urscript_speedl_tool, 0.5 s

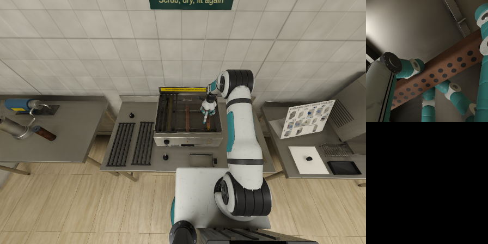R 195 886 657, 1 100 -1, 100 -1 -2, 20, tips 0 -19 146, 90 -29 145, 8 15 145, -8 15 145, -89 -29 145. Base. Camera 1044, 0 84 54, 100 0 0

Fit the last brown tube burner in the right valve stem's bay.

speedl(in_tool([-0.001, 0.001, 0.006, 0.00, 0.00, 0.00]), a=5)
rq_move(229)
set_thumb([0.000, 0.000, 0.000])
set_index([0.000, 0.000, 0.000])
set_middle([0.002, 0.000, 0.000])
set_ring([-0.002, -0.001, 0.000])
set_little([0.000, 0.000, 0.000])
set_base([0.000, 0.000, 0.000])
